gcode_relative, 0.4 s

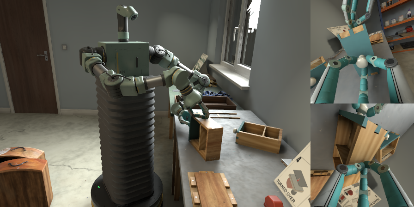R 583 189 990, 23 53 -82, 32 75 57, 0, tips 0 0 142, 6 7 146, -5 8 147. L 470 219 901, 97 -24 -1, -24 -96 18, 23, tips 0 19 146, 14 -14 145, -20 -5 145. Base. Camera 1309 -467 1365, -84 45 -31, 47 88 1

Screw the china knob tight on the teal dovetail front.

T1 G91 G1 X-0.2 Y0.2 Z2.2 A0.0 B0.0 C0.0 S22.7
T1 M100 (thumb) 0.0 -7.9 6.8
T1 M100 (index) 8.7 5.2 11.1
T1 M100 (middle) -8.6 5.6 11.5
T2 G91 G1 X0.9 Y0.0 Z-0.3 A-0.2 B0.0 C0.0 S8.5
T2 M100 (thumb) -1.0 -0.1 0.6
T2 M100 (index) -0.2 2.4 -1.0
T2 M100 (middle) 2.0 -3.3 -0.1
